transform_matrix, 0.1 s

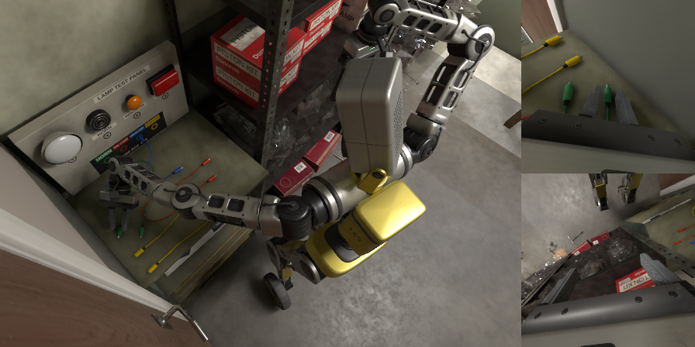R 301 -145 419, 2 3 -100, 0 100 3, 110. L 388 646 33, -59 49 -64, 64 77 0, 28. Base. Camera -114 488 1094, 36 -30 -89, -54 -84 7
right matrix: -1.000 -0.001 0.021 0.301 -0.001 1.000 0.025 -0.145 -0.021 0.025 -0.999 0.419; gripper: 0.110
left matrix: -0.492 0.639 -0.591 0.388 0.408 0.769 0.492 0.646 0.769 0.001 -0.639 0.033; gripper: 0.028
base: 0.000 0.000 0.000

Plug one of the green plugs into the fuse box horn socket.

right matrix: -1.000 -0.001 0.022 0.301 -0.001 1.000 0.025 -0.145 -0.022 0.025 -0.999 0.419
left matrix: -0.492 0.639 -0.591 0.385 0.408 0.769 0.492 0.648 0.769 0.001 -0.639 0.021
